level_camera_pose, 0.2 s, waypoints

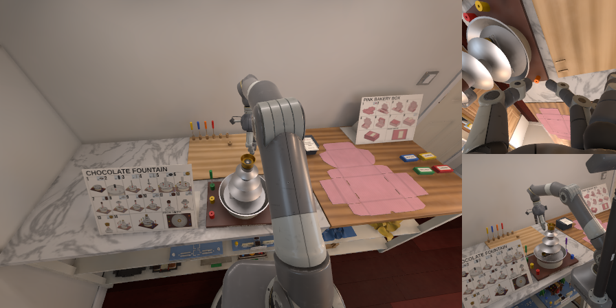R 108 577 609, 11 94 -32, 34 27 90, 26, tips 0 -26 176, 30 125 157, 0 23 178, -30 122 159. Base. Camera 782, 0 71 70, 100 0 0
R527644402511594468534527590026t500500500i500500500m500500500r500500500 B500500500

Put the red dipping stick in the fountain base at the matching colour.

R522644408505598479505520598026i500499500m500501500r500503497
